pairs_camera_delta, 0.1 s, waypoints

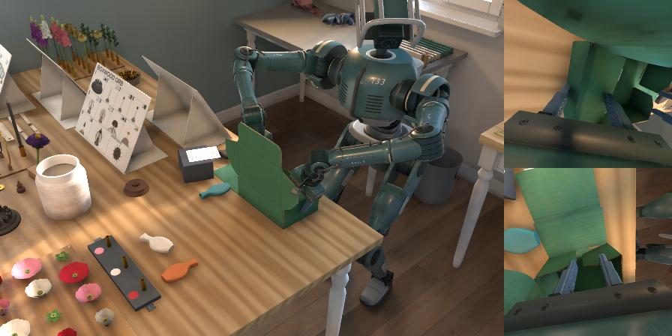R 24 -9 1796, 11 77 63, 77 -46 44, 41. L 147 105 1666, -25 60 76, -58 -72 37, 64. Base. Camera 1109, 0 -82 -57

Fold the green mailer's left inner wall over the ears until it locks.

R: position x=-3 y=+9 z=+7 rotation rx=+0.2 ry=-0.2 rz=+0.5 grip=-1 | L: position x=-3 y=+21 z=+8 rotation rx=-7.5 ry=+2.5 rz=-4.4 | base forward=+0 left=+0 turn_left=+0.0
